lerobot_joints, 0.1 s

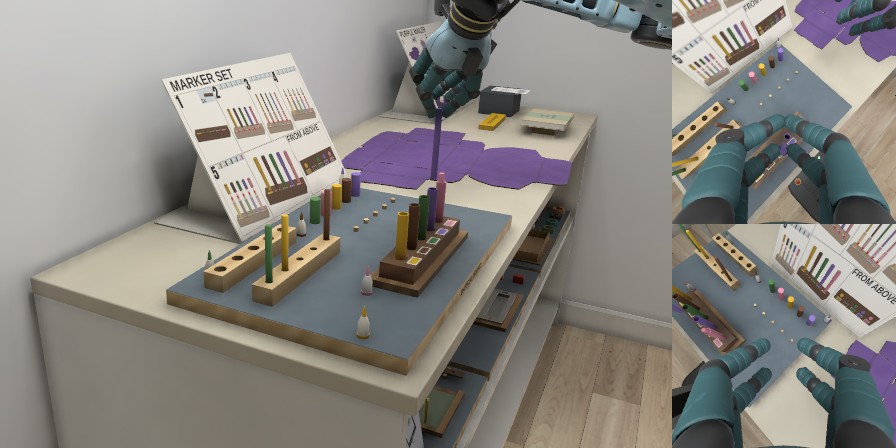R joints 55 70 -46 111 88 -71 80, 518 -254 248, 38 39 -84, 71 -71 0, 27, tips 19 -22 131, 19 22 131, -19 22 131, -19 -22 131. L joints 115 29 -107 118 -98 52 -39, 449 -35 267, 39 -38 -84, -71 -71 0, 0, tips 19 7 131, 19 -6 130, -19 -11 131, -19 11 132. Torso joints 729. Base. Camera 151 905 456, 41 -84 -37, -89 -45 3
{"right_j1.pos": 54.8, "right_j2.pos": 70.1, "right_j3.pos": -46.5, "right_j4.pos": 110.9, "right_j5.pos": 88.3, "right_j6.pos": -70.7, "right_j7.pos": 80.2, "right_grip.pos": 24, "right_thumb_x.pos": 18.6, "right_thumb_y.pos": -21.6, "right_thumb_z.pos": 130.9, "right_index_x.pos": 18.6, "right_index_y.pos": 21.8, "right_index_z.pos": 131.2, "right_middle_x.pos": -18.6, "right_middle_y.pos": 21.8, "right_middle_z.pos": 131.2, "right_ring_x.pos": -18.6, "right_ring_y.pos": -22.1, "right_ring_z.pos": 131.3, "left_j1.pos": 115.4, "left_j2.pos": 28.6, "left_j3.pos": -107.3, "left_j4.pos": 118.1, "left_j5.pos": -98.1, "left_j6.pos": 52.3, "left_j7.pos": -39.2, "left_grip.pos": 0, "left_thumb_x.pos": 18.6, "left_thumb_y.pos": 7.0, "left_thumb_z.pos": 130.7, "left_index_x.pos": 18.6, "left_index_y.pos": -6.4, "left_index_z.pos": 130.4, "left_middle_x.pos": -18.6, "left_middle_y.pos": -11.1, "left_middle_z.pos": 131.3, "left_ring_x.pos": -18.6, "left_ring_y.pos": 10.7, "left_ring_z.pos": 131.5, "t1.pos": 729.0, "forward.pos": 0.0, "left.pos": 0.0, "turn_left.pos": 0.0}

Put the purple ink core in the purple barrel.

{"right_j1.pos": 54.9, "right_j2.pos": 70.1, "right_j3.pos": -46.5, "right_j4.pos": 110.9, "right_j5.pos": 88.2, "right_j6.pos": -70.8, "right_j7.pos": 80.3, "right_grip.pos": 24, "right_thumb_x.pos": 18.6, "right_thumb_y.pos": -21.6, "right_thumb_z.pos": 130.9, "right_index_x.pos": 18.6, "right_index_y.pos": 21.6, "right_index_z.pos": 131.4, "right_middle_x.pos": -18.6, "right_middle_y.pos": 21.6, "right_middle_z.pos": 131.4, "right_ring_x.pos": -18.6, "right_ring_y.pos": -22.4, "right_ring_z.pos": 131.4, "left_j1.pos": 114.6, "left_j2.pos": 27.5, "left_j3.pos": -107.7, "left_j4.pos": 118.8, "left_j5.pos": -100.0, "left_j6.pos": 51.9, "left_j7.pos": -36.9, "left_grip.pos": 0, "left_thumb_x.pos": 18.5, "left_thumb_y.pos": 5.4, "left_thumb_z.pos": 130.1, "left_index_x.pos": 18.6, "left_index_y.pos": -3.7, "left_index_z.pos": 129.3, "left_middle_x.pos": -18.6, "left_middle_y.pos": -4.8, "left_middle_z.pos": 129.3, "left_ring_x.pos": -18.6, "left_ring_y.pos": 4.3, "left_ring_z.pos": 129.3, "t1.pos": 729.0, "forward.pos": 0.0, "left.pos": 0.2, "turn_left.pos": 0.0}
